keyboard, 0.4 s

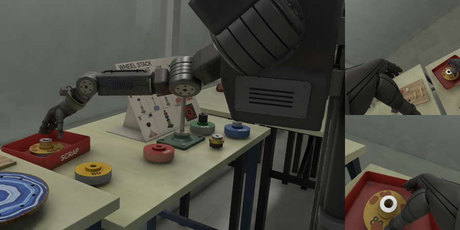R -359 391 1128, -22 91 -35, -76 6 65, 81, tips 13 -11 103, 18 89 104, 3 90 105, -10 90 102, -24 88 86. L -277 -18 913, 0 100 0, 95 0 -31, 81, tips 13 10 103, 18 -89 104, 3 -90 105, -11 -90 102, -24 -88 86. Base. Camera 1207, 1 27 96, 100 -5 0

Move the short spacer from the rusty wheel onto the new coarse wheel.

R> a2 r10 s7 i9 q13 l2
